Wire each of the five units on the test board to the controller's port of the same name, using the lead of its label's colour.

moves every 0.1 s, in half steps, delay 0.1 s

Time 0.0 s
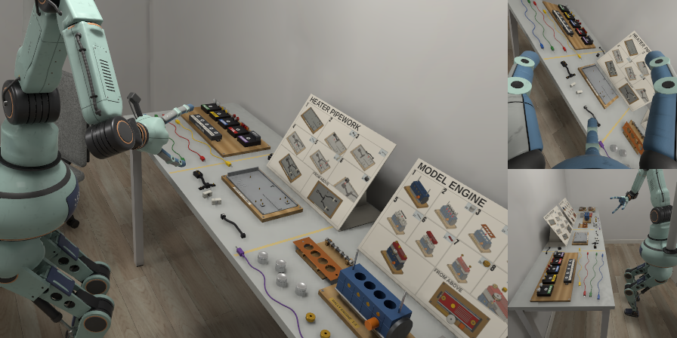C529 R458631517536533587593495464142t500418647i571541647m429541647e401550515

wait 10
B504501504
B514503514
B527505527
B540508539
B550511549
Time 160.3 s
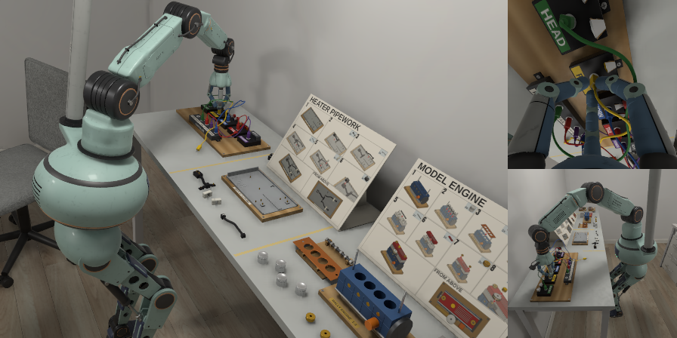C529 R480687716500600500593500463014t500485647i513508647m487507647e448587643

R500498500t500494500i505503500m495503500
R500486500
R500470500
R500454500
R498446499
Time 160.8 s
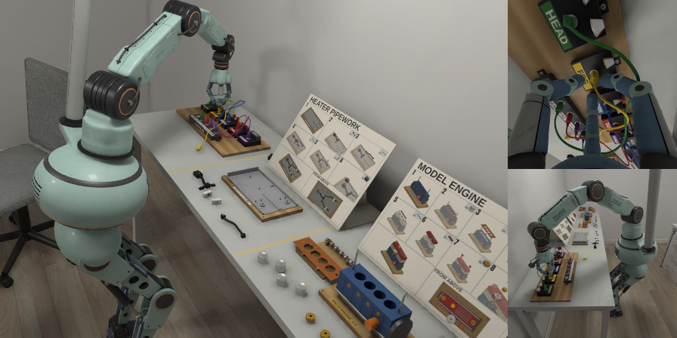C529 R480681716500600500593500463025t500479647i518510647m482510647e447585642

R498462499
R500488500
hold
hold
R499458493496486502500
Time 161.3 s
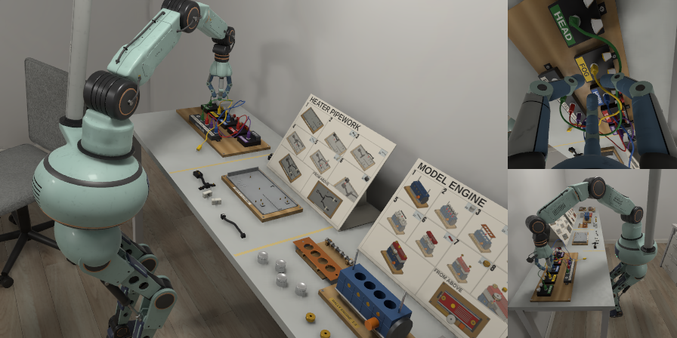C529 R480676716500600500593500463026t500479647i518511647m482511647e447582641

R496420482493472505500
R493420464489460507500
R492440445486452508500
R490466428486450513500
R487484417485448514500
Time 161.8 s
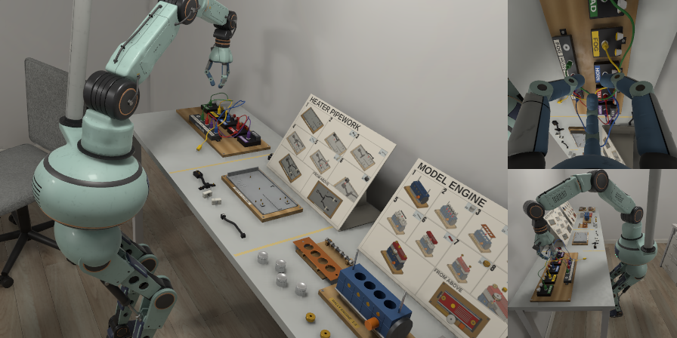C529 R478659703495599489600505500026t500479647i518511647m482511647e446572634

R486498414487448515500
R486506414487450515500
R488514415487450518500
R488518415488450521500
R487524417488450521500
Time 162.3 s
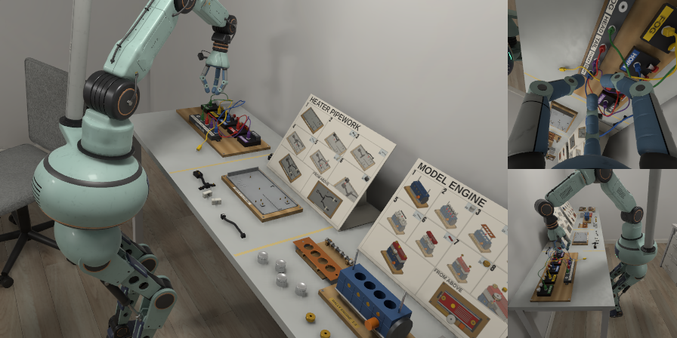C529 R474660682489596476589520542026t500479647i518511647m482511647e445565627

R488530420490452522500
R490542425489452524500
R491550431491452525500
R492558438491454527500
R493562443492458526500
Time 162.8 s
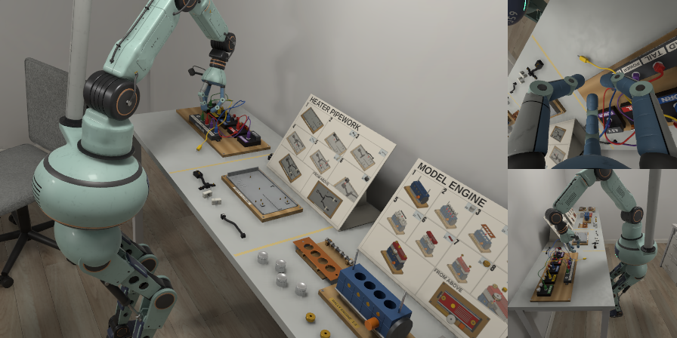C529 R471673659483590460550543575026t500479647i518511647m482511647e448564624

R493562448495470518500
R494556453499484511500
R497532473500494504500
hold
hold
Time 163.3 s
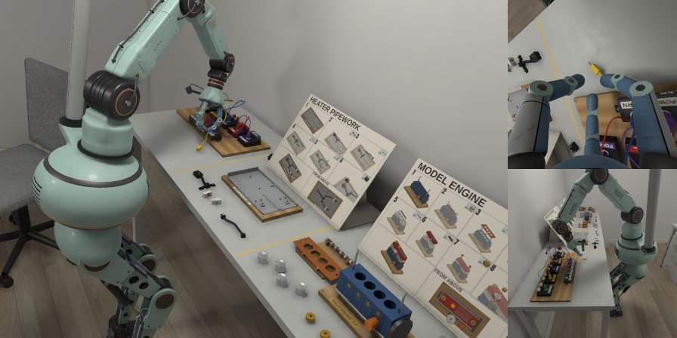C529 R470684649481587455534549580026t500479647i518511647m482511647e451567625

R499500502
R499504497
R495526484
R491548472
R490556469500502500500
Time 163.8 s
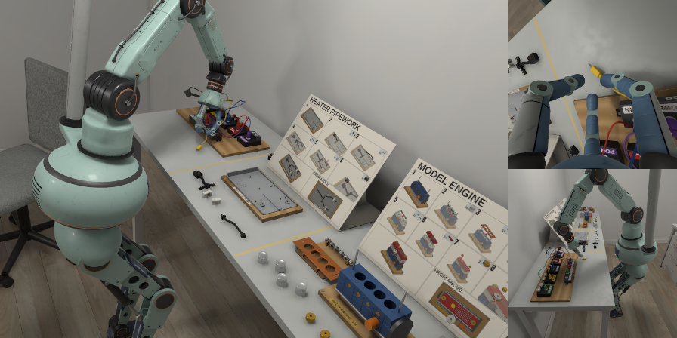C529 R468689646481587455534549580026t500479647i518511647m482511647e452568626

R491552474
R494542485
R497528494t500505500i496497500m505497500
R499516497
Rt500505500i496497500m505497500
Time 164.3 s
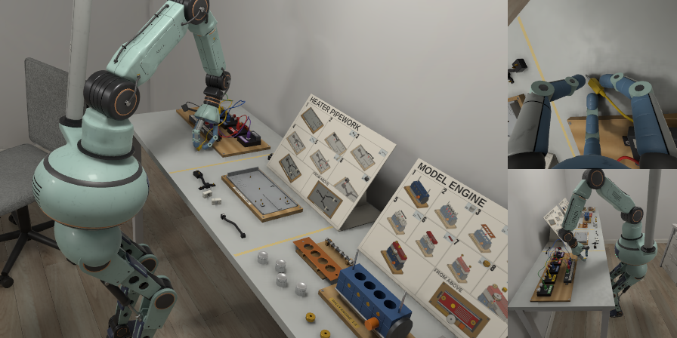C529 R467699642481587455535549580019t500483647i516509647m485509647e455573628

R500502500t500505500i495497500m505497500
R500502500t500505500i495498500m505497500
R500502500t500505500i499500500m501500500
Rt500505500
Rt500503500
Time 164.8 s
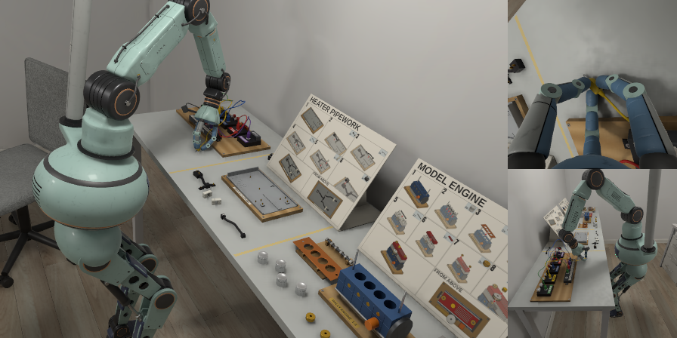C529 R467700642481587455535549580011t500490647i514507647m487507648e455573628

Rt500505497i489494495m511494495
Rt500504497
Rt500504497m511494495
R500490500t500505498i489496495m511496495
R500478500t500505497i487496494m513496494
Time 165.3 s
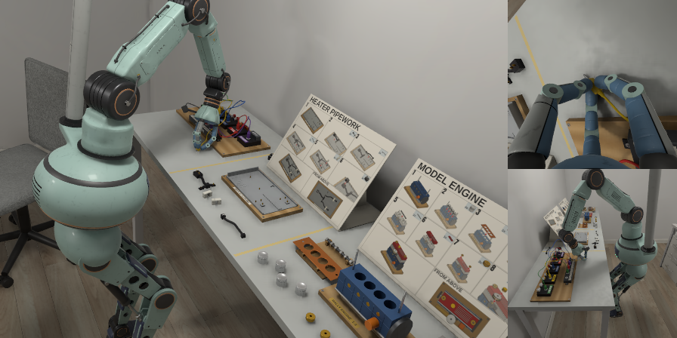C529 R467699642481587455535549580006t500492645i512505647m489505647e455572628

R498464499t500505497i486496493m514495493
R500456500t500506497i485495492m515494492
R500468500i483495491m516494491
Rt500506497i482494490m517494490
Rt500506497i481494490m519493490
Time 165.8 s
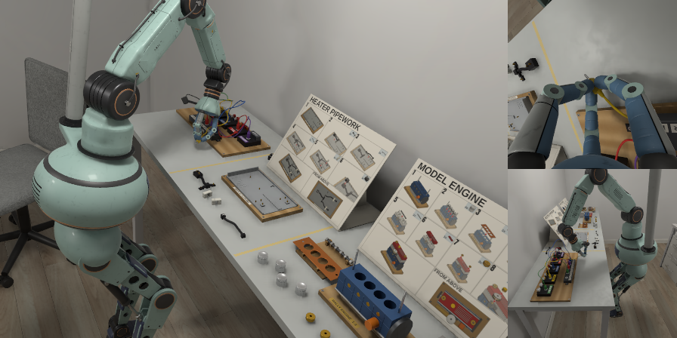C529 R467691642481587455535549580005t500494645i512505647m489505647e452567625

Rt500507496i480493488m520493488
R498496503497502498500t500508496i479493488m521492488
R488478521489506487500i478493487m522492486
R478460543483512474500t500508495i477492486m523492485
R475454552479518463500t500509495i476492485m524491484
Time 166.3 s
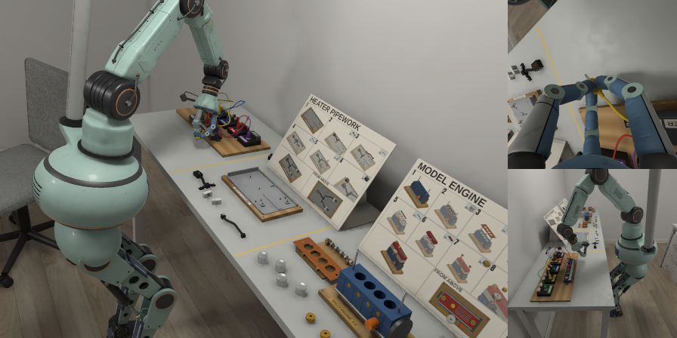C529 R465686647487585450543551575004t500495644i512505647m489504647e448567627

R475456552481520457500i475492485
R475462552486520455500
R474466559492520454500m524492485
R473472563499520453500t500508496i476493486
R473480563505520455500m524493485
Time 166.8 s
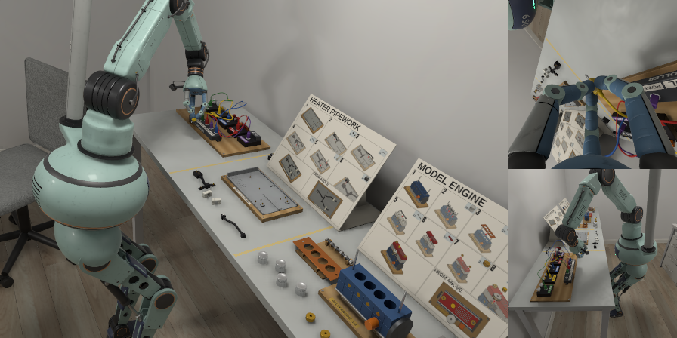C529 R458676662511580441575532558003t500495644i511505647m489505647e436569635

R473486563512518454500
R476488562518516455500
R477492561524516458500t500507496i475493485
R480494560529516461500
R483494559532514463500
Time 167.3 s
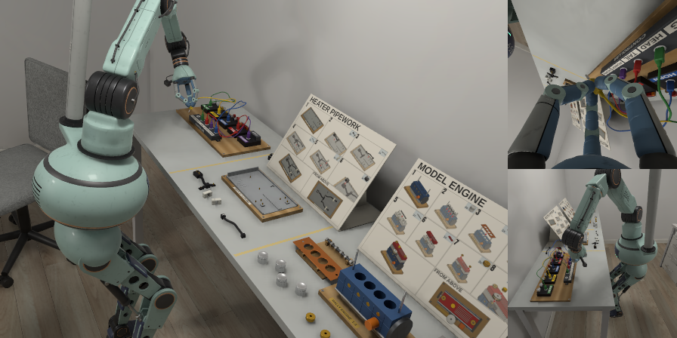C529 R453673678533580450588493547003t500496644i511505647m490505647e428570640

R486496554536512465500
R491500552539510467500t500506497m525493485
R498500552542510471500
R507504548543510474500t500505497i474493484m525493484
R517508539544508475500
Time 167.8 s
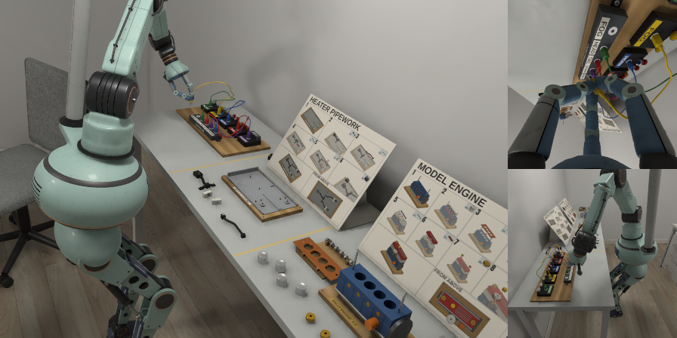C529 R451673695555580477583450523003t500495644i511506647m490505647e420569641

R522516533546506475500i474494484
R524526527544504479500m526493484
R519542520531502485500
R510550510517500494500t500504498
R504534505
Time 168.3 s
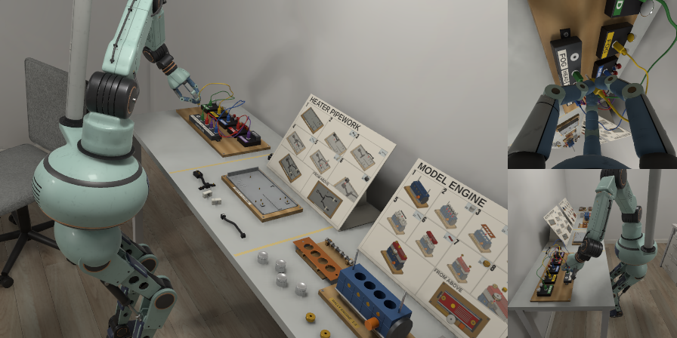C529 R457681703567574499574433501003t500495644i511506647m490505647e420572643

R502512501
hold
hold
Rt500503498m526494483
hold
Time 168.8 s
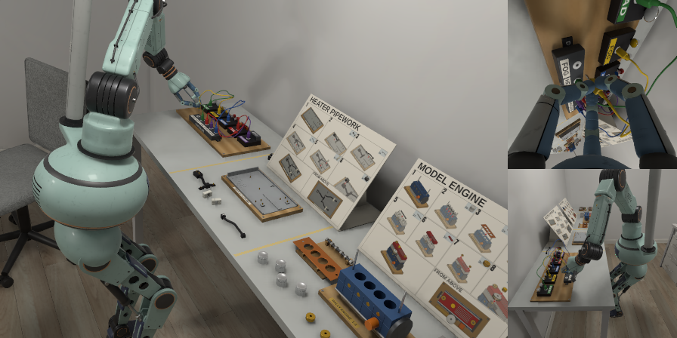C529 R457683703567574500574433501003t500495644i511506647m490505647e420573643

Rm527494483
Rt500503499i473494484
hold
Ri473494483
hold
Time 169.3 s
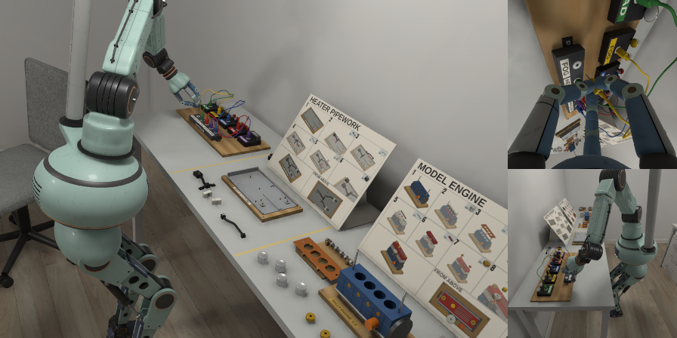C529 R457683703567574500574433501004t500495644i511506647m490505647e420573643

R499508502t500502499
R498522503497500501500
R498526503
R499518502497500501500
R498512499
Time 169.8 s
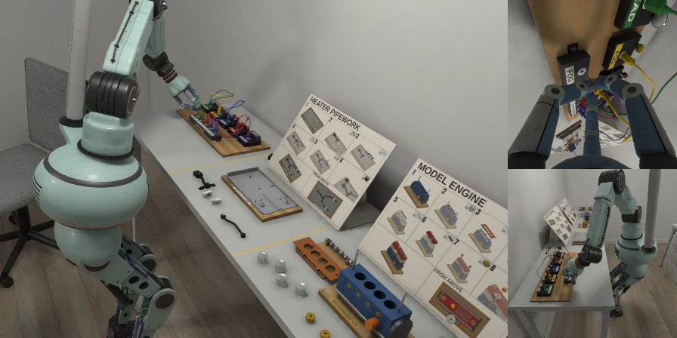C529 R457687703567575499575433502004t500495645i511506647m490505647e420576646

R500510500
R500510500
R500510500
R500508500
hold
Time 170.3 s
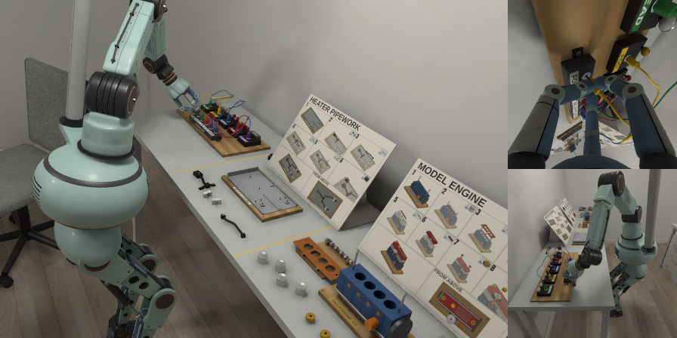C529 R456689703567575498575433502004t500495644i511506647m490505647e420577647

hold
R500506500
R500510500i472493482m528493482
R500512500
R502512501i480492487m520492487
R502504501t500501500i492498497m508498497
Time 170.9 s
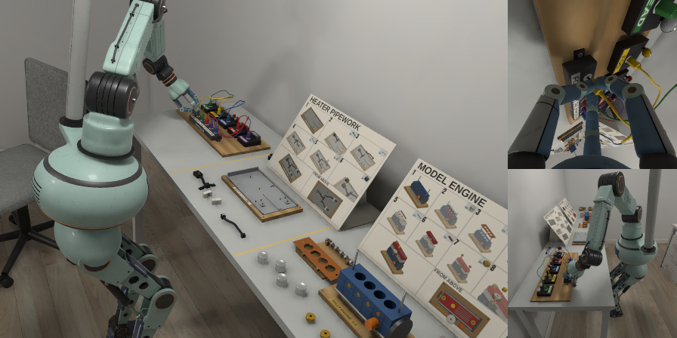C529 R456691703567575499575433502004t500495644i511506647m490505647e419578647

R500500500t500499500i501501500m499500500
R502500501t500497500i502502500m498502500
Rt500494500i504503499m496502499
Rt500488501i506504499m495504499
Rt500490502i504503500
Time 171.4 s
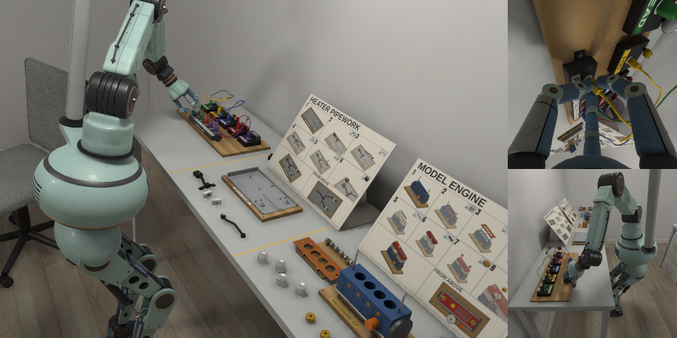C529 R457691703566575498575434502012t500490644i515508646m486507647e420578647

Ri501501500m498502500
R500498500t500497501
R503490499501500507500
R503482499501500519500
R506478497500500537500
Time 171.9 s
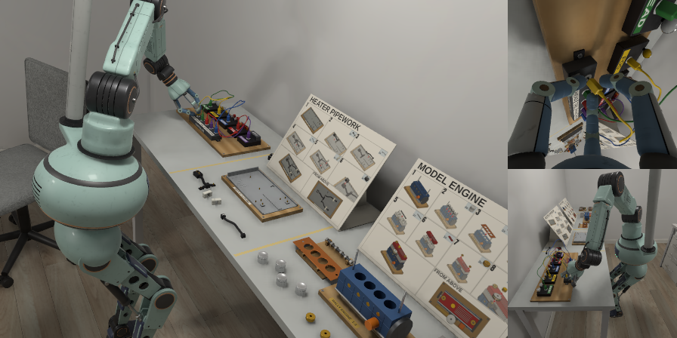C529 R457689703563577499577437502023t500481646i517510646m483510646e421575645

R510476499499502550500
R512478500501502558500
R509484500502500561500t500505500i496498500m504498500
R509490500501500558500
R508494502502500554500t500505500m504498500
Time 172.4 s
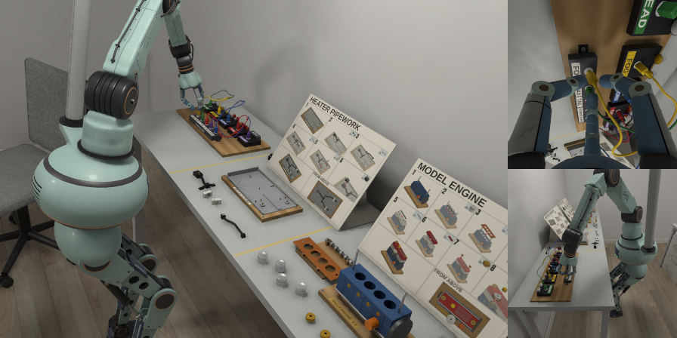C529 R458685703525597499597475501021t500482646i516509646m484509647e432569637

R504498505502500533500t500505500i496498500m504497500
R501500503t500505500i496498500m504497500
Rt500505500i496498500m504497500
Rt500505500i496498500m505498500
Rt500505500i496498500m505498500
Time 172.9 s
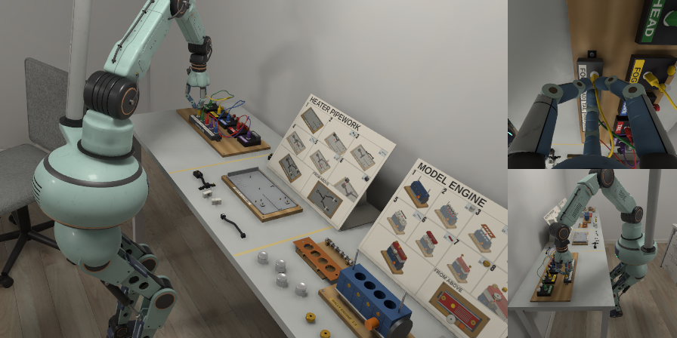C529 R458684704501600500600499501005t500491647i510506646m490505647e439570636

Rt500505500i496497500m505497500
R500506500t500505500i495497500m501500500
R500512500t500506499i494497499m500500499
R500518500t500506497i493496496m509495496
R501520498t500509495i489493493m514492493
